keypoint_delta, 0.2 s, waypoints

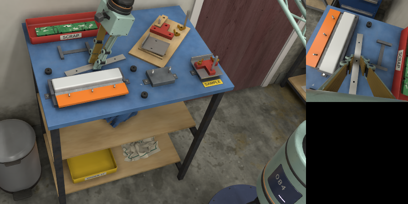R -76 959 976, -28 94 -18, -53 0 85, 27. Camera 1869, 12 76 63, 99 -15 0

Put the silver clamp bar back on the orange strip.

R499467499498501506504500497
